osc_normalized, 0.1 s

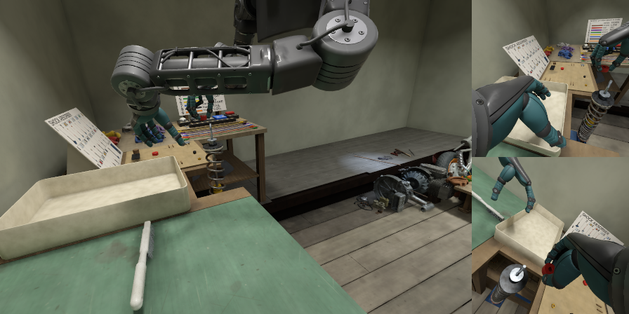R 333 -66 1051, 0 0 -100, 100 0 0, 21, tips 15 28 124, 23 64 125, 6 65 125, -11 43 56. L 480 128 1032, -43 -25 -87, -51 86 0, 91, tips 15 6 124, 21 -99 125, 4 -100 125, -13 -99 121. Base. Camera 517 737 1182, -33 -88 -35, -93 37 -7

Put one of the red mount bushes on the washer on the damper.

[-0.023, 0.098, 0.032, 0.000, 0.000, 0.000, 0.87, 0.000, 0.000, 0.000, 0.000, 0.000, 0.000, 0.000, 0.000, 0.000, 0.000, 0.000, 0.000, 0.000, 0.000, 0.000, 0.000, 0.000, 0.000, -0.89, 0.000, 0.000, 0.000, 0.000, 0.000, 0.000, 0.000, 0.000, 0.000, 0.000, 0.000, 0.000, 0.000, 0.000, 0.000]
